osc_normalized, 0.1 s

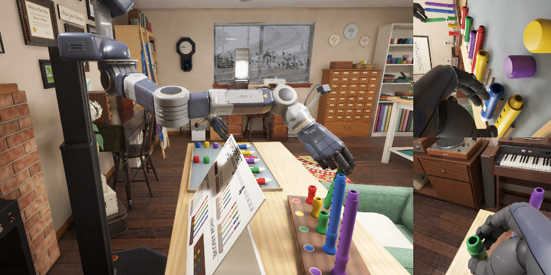R 642 -638 234, 64 -4 -77, -16 -98 -8, 17, tips 15 29 124, 23 60 125, 5 61 125, -10 43 56, -22 41 51. L 635 231 64, 66 -23 -72, 26 96 -7, 36, tips 15 -21 124, 24 -72 125, 6 -72 126, -10 -40 66, -22 -39 60. Base. Camera 128 -1125 496, 26 92 -29, 96 -27 -1

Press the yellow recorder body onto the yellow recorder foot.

[0.000, 0.000, 0.000, 0.000, 0.000, 0.000, 0.95, -0.006, 0.005, -0.004, 0.000, 0.000, 0.000, 0.006, -0.002, -0.006, 0.000, 0.000, 0.000, 0.000, 0.000, 0.000, 0.001, 0.000, -0.004, 0.000, 0.000, 0.000, 0.29, 0.000, -0.013, 0.000, 0.000, 0.010, 0.000, 0.000, 0.010, 0.000, 0.000, 0.000, 0.000, 0.000, 0.000, 0.000, 0.000, 0.000, 0.000]
